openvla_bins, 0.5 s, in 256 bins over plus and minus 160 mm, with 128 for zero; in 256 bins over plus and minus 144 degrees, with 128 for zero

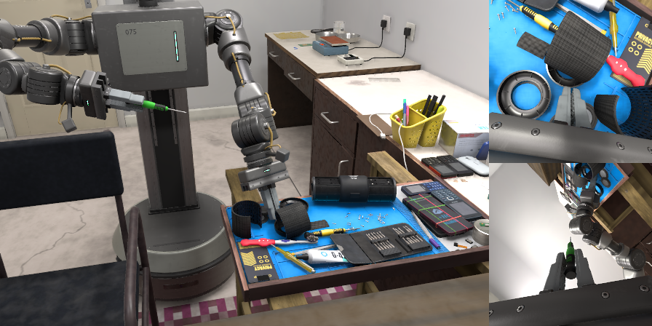R -241 -135 984, 98 18 8, -16 53 83, 16. L 72 123 1046, 28 96 1, -86 25 -44, 3. Camera 611, -3 -89 -46

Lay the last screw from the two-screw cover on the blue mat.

128 128 128 128 128 128 0 128 129 131 128 128 128 0
